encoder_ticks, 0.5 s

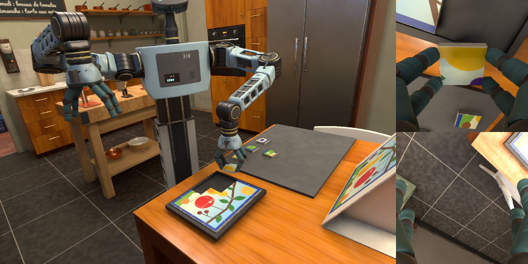R joints 125 69 -109 98 -75 102 144, 452 -362 366, 0 0 -100, 43 91 0, 112, tips 19 -66 131, 19 66 131, -19 66 131, -19 -66 131. L joints 82 24 -109 93 -99 69 -64, 441 66 69, -1 1 -100, -72 -70 0, 45, tips 19 31 130, 19 -30 131, -19 -30 131, -19 31 131. Torso joints 743. Base. Camera 1146 -302 526, -88 31 -36, 36 93 -9
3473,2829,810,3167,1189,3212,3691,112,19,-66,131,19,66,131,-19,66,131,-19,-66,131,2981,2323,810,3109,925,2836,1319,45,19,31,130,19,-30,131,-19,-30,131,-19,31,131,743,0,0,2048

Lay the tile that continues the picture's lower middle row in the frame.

3473,2828,810,3168,1190,3213,3692,112,19,-66,131,19,66,131,-19,66,131,-19,-66,131,2941,2117,837,2852,965,2842,1044,30,19,23,129,19,-18,128,-19,-18,128,-19,18,128,743,0,0,2048
